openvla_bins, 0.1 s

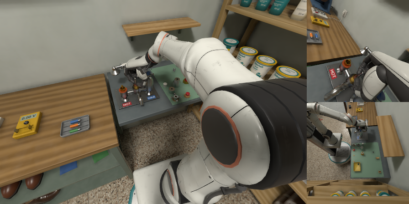R -96 -99 697, -7 62 78, -82 -48 31, 1, tips 24 49 155, 26 82 157, 9 61 97, -14 57 87, -30 57 78. Base. Head -17 49. Camera 1416, 0 -66 -75

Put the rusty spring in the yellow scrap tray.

128 125 124 128 128 128 0 128 128 128 128 128 128 128 128 128 128 128 128 128 129 127 128 128 128 128 128
